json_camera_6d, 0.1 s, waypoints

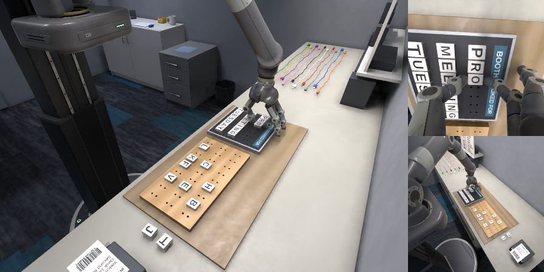R 237 -61 974, 2 80 60, 81 34 -47, 36, tips 0 -31 175, 30 96 176, 0 28 178, -30 96 175. Camera 1373, -2 -80 -60
{"arm": {"position": [0.237, -0.061, 0.974], "rotation": [0.583, -0.498, 0.642, 0.813, 0.341, -0.473], "gripper": 0.036, "thumb": [0.000, -0.031, 0.175], "index": [0.030, 0.096, 0.176], "middle": [0.000, 0.028, 0.178], "ring": [-0.030, 0.096, 0.175]}}

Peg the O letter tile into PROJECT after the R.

{"arm": {"position": [0.236, -0.062, 0.974], "rotation": [0.586, -0.496, 0.641, 0.810, 0.342, -0.476], "gripper": 0.040, "thumb": [0.000, -0.034, 0.176], "index": [0.030, 0.097, 0.175], "middle": [0.000, 0.030, 0.178], "ring": [-0.030, 0.097, 0.175]}}
